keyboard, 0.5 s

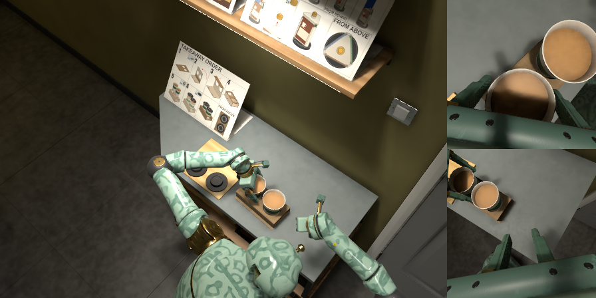R 290 1390 640, 0 89 46, 100 0 1, 36. L 130 1527 861, 41 91 -8, -19 0 -98, 106. Base. Camera 1615, -1 82 57, 100 1 0

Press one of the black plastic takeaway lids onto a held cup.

L> a31 r53 w10 k1 q8
